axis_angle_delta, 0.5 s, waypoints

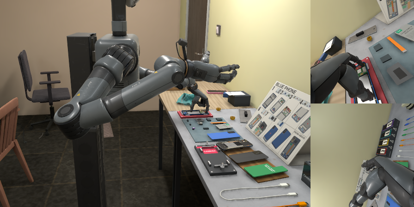R 429 -253 433, 61 77 18, 76 -51 -41, 96, tips 17 -13 122, 29 106 123, 6 107 125, -18 107 121. L 478 344 38, -12 -4 -99, -96 -26 13, 54, tips 17 3 123, 28 -93 125, 6 -44 74, -13 -40 67. Base. Camera 159 -1278 610, 3 95 -31, 100 -3 1

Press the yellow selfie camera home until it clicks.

right position: 0.3 0.1 -0.1; rotation: -0.32 0.95 -0.02 0.2
left position: -0.2 0.0 -1.9; rotation: -0.20 0.98 -0.02 1.9; gripper: 5.7; thumb: 0.0 0.0 0.0; index: 0.0 -0.4 0.0; middle: 0.0 0.0 0.0; ring: 0.0 0.0 0.0
base: 0.0 0.0 0.0
